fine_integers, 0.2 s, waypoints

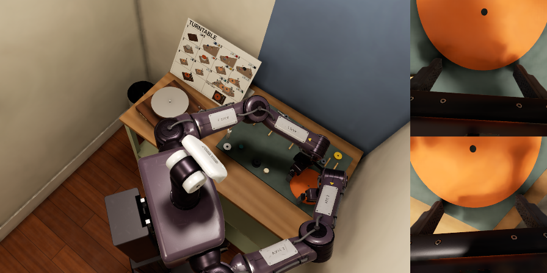R 612 -53 27, 2 3 -100, 94 -34 0, 110. L 611 90 29, 1 -4 -100, -94 -34 0, 110. Base. Camera -15 -230 1293, 20 43 -88, 95 -32 6
61187,-5298,2732,-25592,-17941,-467,11000,61149,9006,2895,25576,-17853,512,11000,0,0,0

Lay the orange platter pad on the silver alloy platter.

61266,-4928,2064,-25619,-17942,-489,11000,61219,8668,2143,25609,-17910,384,11000,-9,1,3
